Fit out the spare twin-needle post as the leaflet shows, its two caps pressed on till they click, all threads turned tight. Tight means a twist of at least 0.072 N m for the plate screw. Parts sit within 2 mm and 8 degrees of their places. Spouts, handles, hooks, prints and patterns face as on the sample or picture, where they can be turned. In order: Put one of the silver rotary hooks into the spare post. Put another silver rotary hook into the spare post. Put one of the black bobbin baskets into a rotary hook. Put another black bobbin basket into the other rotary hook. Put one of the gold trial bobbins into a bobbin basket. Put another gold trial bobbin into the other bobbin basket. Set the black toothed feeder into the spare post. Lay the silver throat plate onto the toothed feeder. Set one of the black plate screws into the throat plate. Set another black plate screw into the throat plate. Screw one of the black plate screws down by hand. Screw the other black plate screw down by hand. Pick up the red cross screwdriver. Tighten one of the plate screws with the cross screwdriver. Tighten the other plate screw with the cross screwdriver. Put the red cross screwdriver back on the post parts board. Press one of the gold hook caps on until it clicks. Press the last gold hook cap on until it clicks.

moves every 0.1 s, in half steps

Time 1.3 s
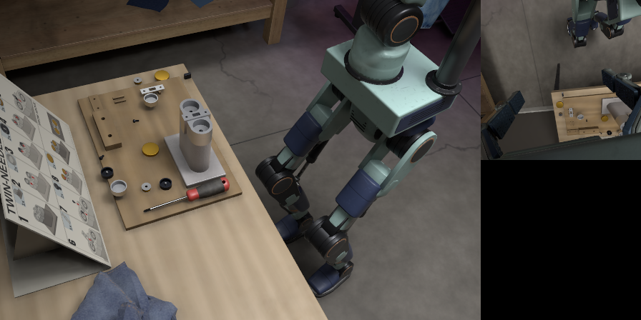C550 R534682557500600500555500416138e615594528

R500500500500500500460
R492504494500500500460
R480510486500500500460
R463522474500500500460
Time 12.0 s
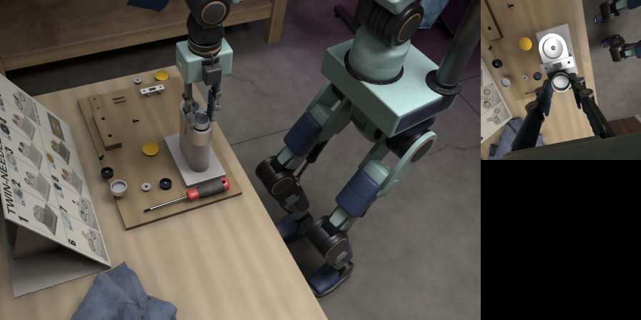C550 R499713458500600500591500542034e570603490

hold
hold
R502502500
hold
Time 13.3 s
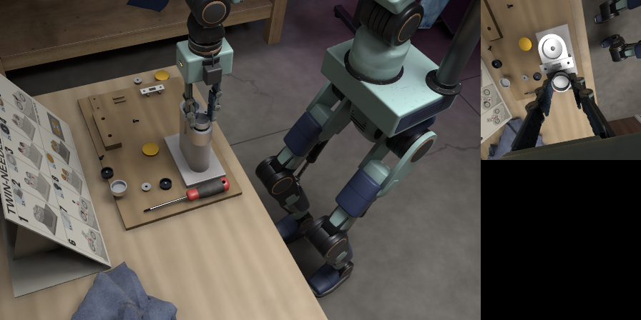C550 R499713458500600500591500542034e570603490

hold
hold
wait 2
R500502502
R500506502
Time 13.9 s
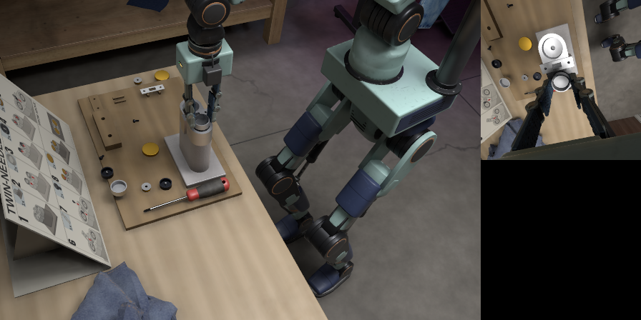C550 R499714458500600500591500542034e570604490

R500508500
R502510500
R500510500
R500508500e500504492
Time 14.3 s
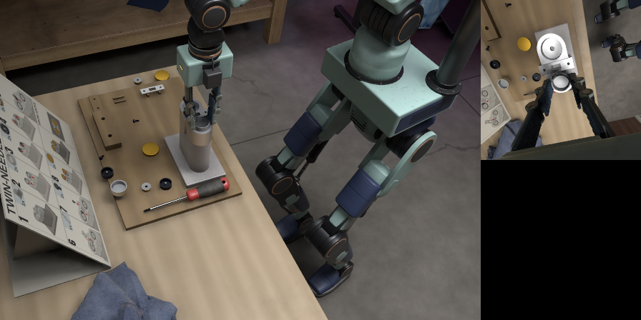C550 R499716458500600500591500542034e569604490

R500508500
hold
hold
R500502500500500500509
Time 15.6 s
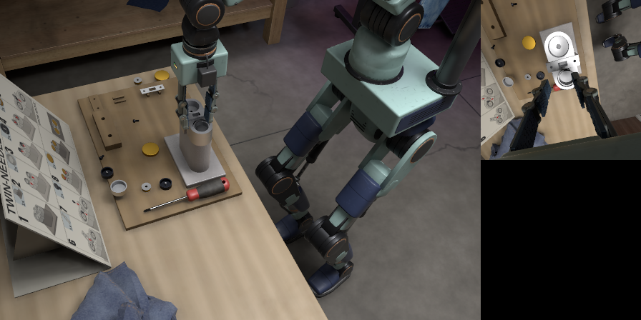C550 R496714457500600500591500542043e567606487

R408506452
R399518448
R399532448500502500500
R403546449
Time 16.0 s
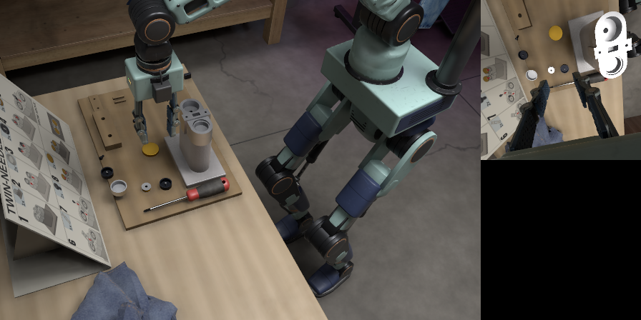C550 R476715446501600501591499542048e550621478

R413564453
R425578461
R446586472
R465582484
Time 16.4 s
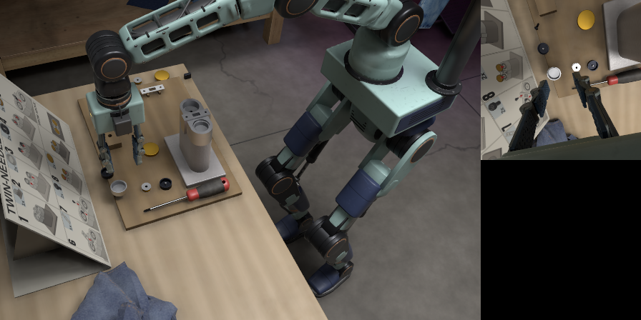C550 R458732437501600501591498542048e535644472

R484566492
R493544496
R500520498
R500506500
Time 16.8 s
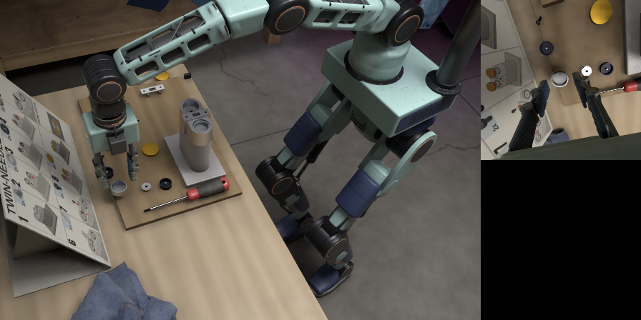C550 R456742436501600501591499541048e533650471

R500500500498500500500
hold
hold
R498510499
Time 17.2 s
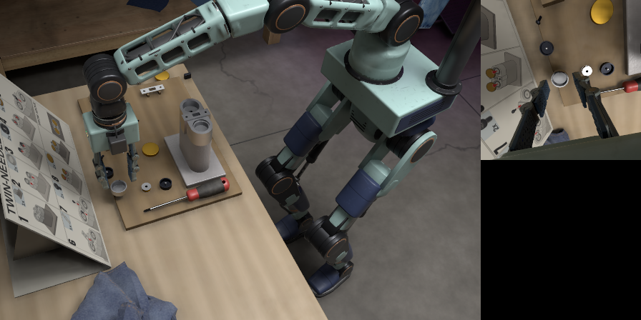C550 R456742436500600500591500542048e533650472

R497520497
R498524499
R500518498e502510491
R500512500
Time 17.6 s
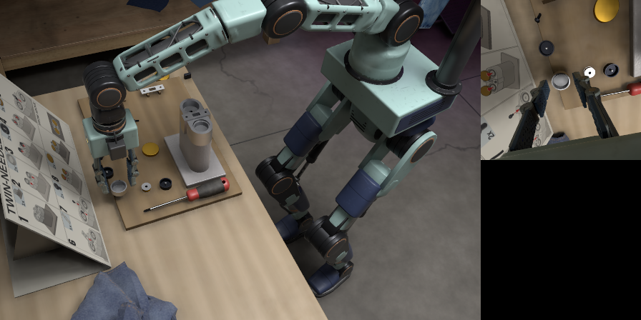C550 R455747435500600500591500541048e532653471

R500508500
hold
R498502500
R500502500500500500484
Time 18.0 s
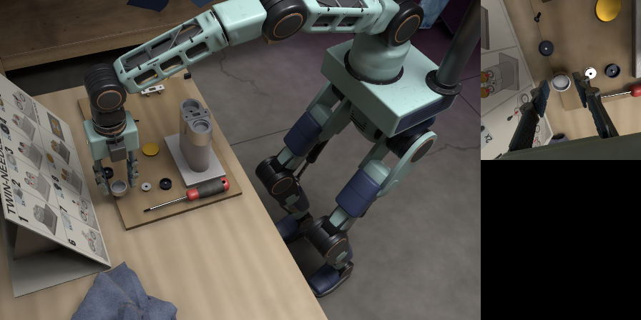C550 R455748435500600500591500541048e532653470

hold
hold
hold
hold
hold
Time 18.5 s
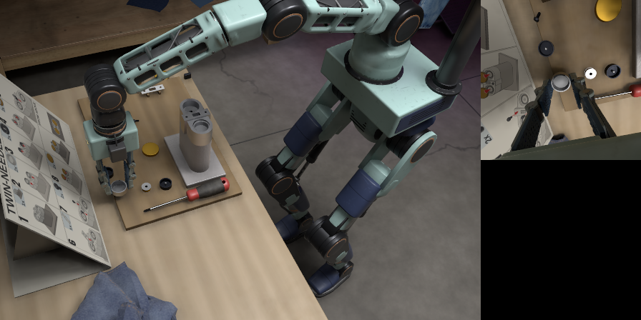C550 R455748435500600500591500541035e532653470

R503482503
R511462510
R527438526
R543422543
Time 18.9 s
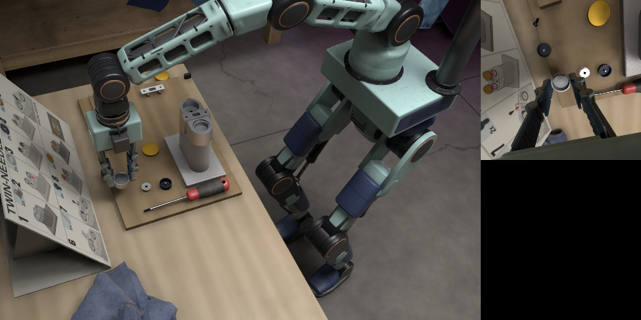C550 R458741438500600500591500542035e535645472

R555410557
R562408561
R565410565
R568412568
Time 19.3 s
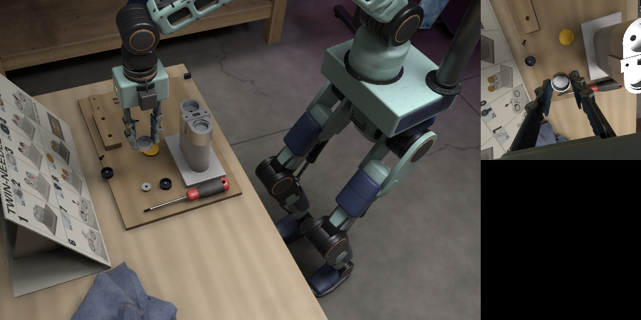C550 R471722450499600499591501541035e548622480

R571416571
R571422573
R571440571
R565464565
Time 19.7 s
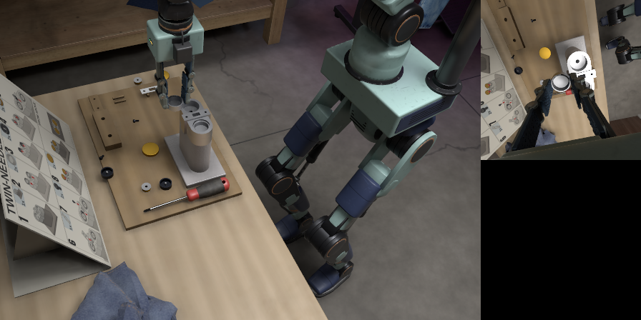C550 R486706466499600499591501541035e565605492

R544498545
R522520523e513494501
R506522507
hold
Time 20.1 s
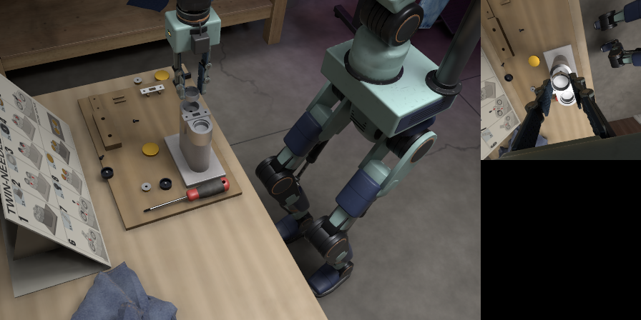C550 R492707472501600499591500541035e570602495

hold
hold
R500512500
R500526500500500502500
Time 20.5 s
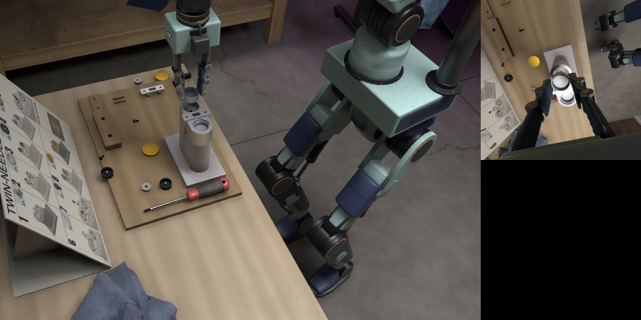C550 R492707472500600500591500541035e569603494

R500532500
R500526500
R500516502
hold
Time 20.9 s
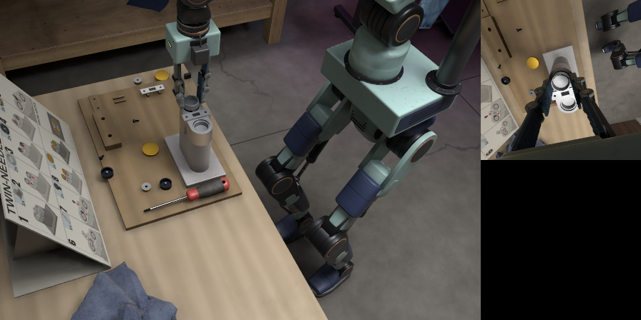C550 R492714472500600500591500541035e568604493

hold
hold
R500500498
hold
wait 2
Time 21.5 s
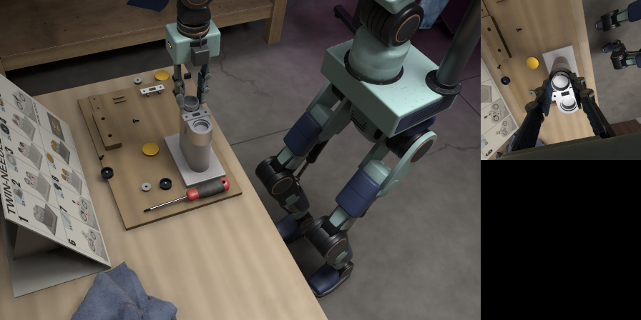C550 R492714472500600500591500541035e568604493

hold
R502500500
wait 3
R500502502
R499504502
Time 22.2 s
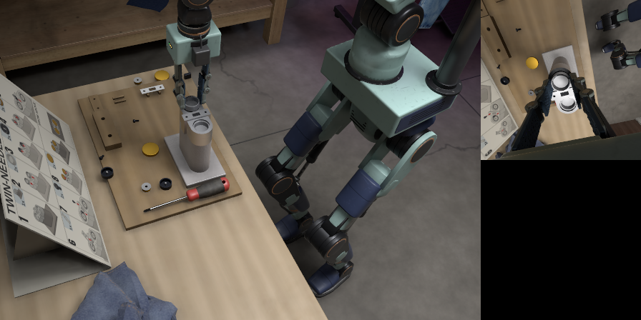C550 R493714472500600500591500541035e568604493

R498510500
R500514500
R500512500
R500508500
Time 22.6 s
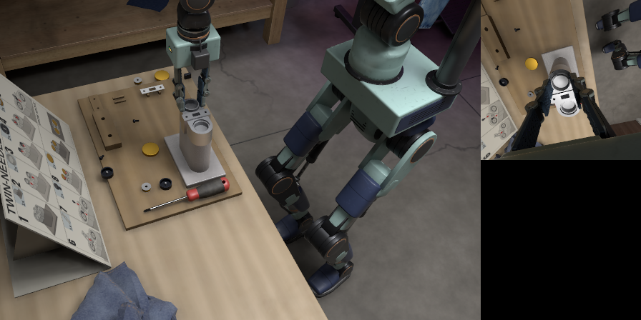C550 R493717472500600500591500541035e567604493

hold
hold
R500504500500500500510
R500504500500500500508
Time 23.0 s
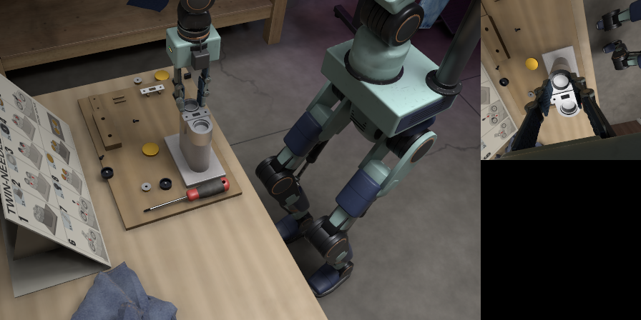C550 R492717472499600500591501541036e567604493

hold
hold
hold
hold
R495486497500500498497
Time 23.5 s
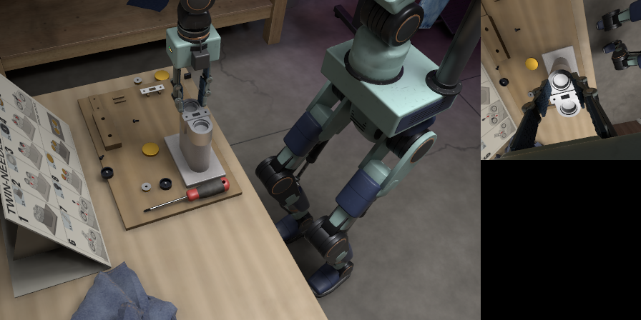C550 R493717472500600500591500541041e567604493

R486472491
R453472476500500500500
R421486462
R399510450
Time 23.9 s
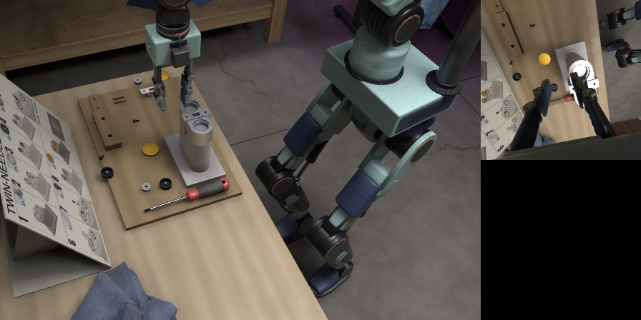C550 R483712467500600500591500541040e561608490

R392530446
R394546445
R399560450
R411578456
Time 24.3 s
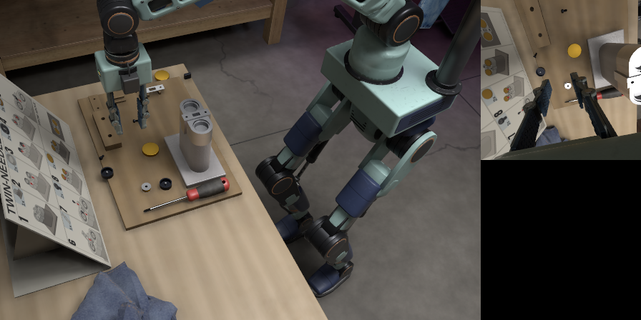C550 R458722455501600501591499541040e541628482

R420590460
R439596469
R460594479
R479574489
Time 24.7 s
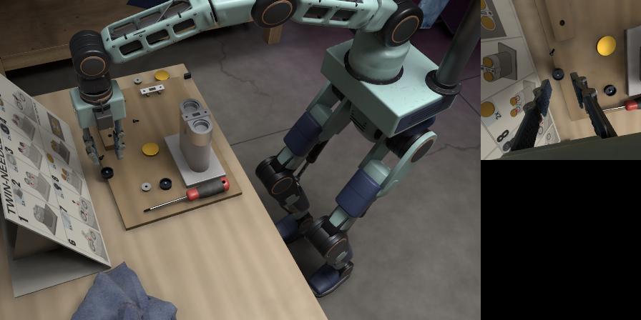C550 R447742449501600501591499541040e528652478

R491550496
R496524499
hold
R500500500
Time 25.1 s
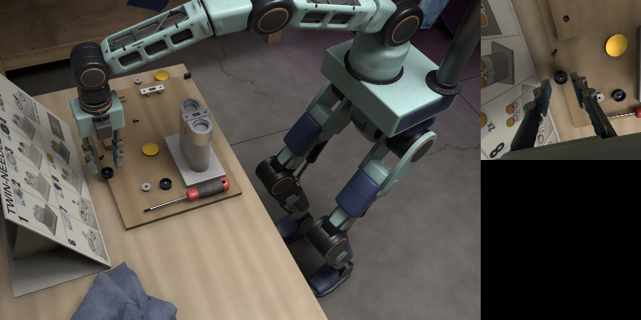C550 R446747449500600500591500541040e527656478

hold
R500502500
R500510500
R500520502
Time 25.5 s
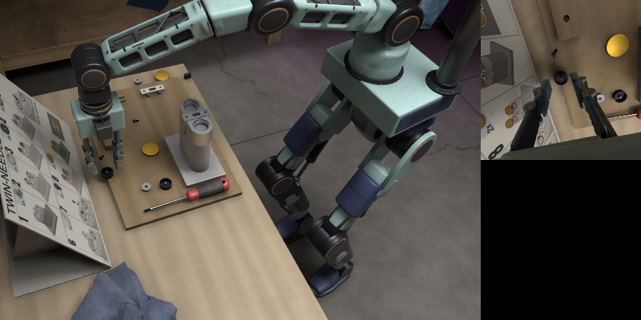C550 R446748449500600500591500541040e527656478

R500522502
R500518500
R500512500
R500508500
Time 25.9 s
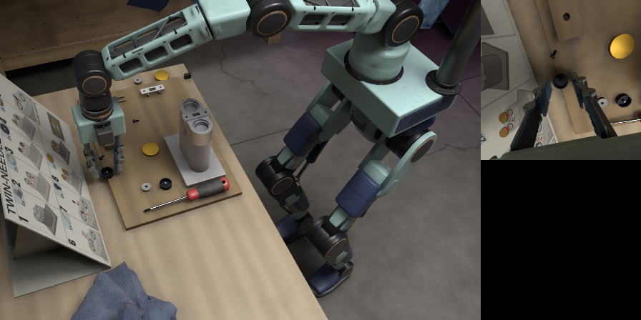C550 R447752449500600500591500541040e526658477

hold
hold
R498500500500500500485
hold
